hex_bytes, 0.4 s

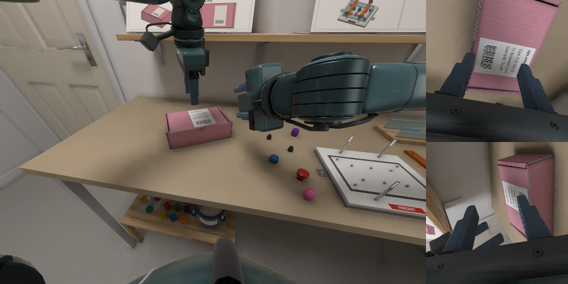R 69 141 340, -27 42 87, 14 91 -40, 50. L -61 143 403, -6 99 16, -32 -17 93, 56. Base. Camera 309, 0 62 79, 100 0 0

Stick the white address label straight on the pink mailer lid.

done
